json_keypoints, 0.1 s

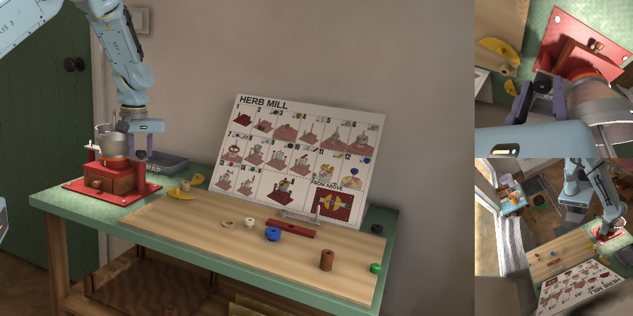R 446 368 123, 0 -1 -100, -100 10 0, 33. Base. Camera 409 -626 429, 29 91 -30, 96 -28 7
{"arm": {"points": [446.1, 369.0, 242.5, 472.6, 365.4, 122.6, 419.8, 370.6, 122.5]}, "base": [0.0, 0.0, 0.000]}

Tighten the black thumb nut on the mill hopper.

{"arm": {"points": [446.8, 360.9, 241.5, 472.2, 369.0, 121.6, 422.4, 351.0, 121.5]}, "base": [0.1, 0.1, 0.000]}
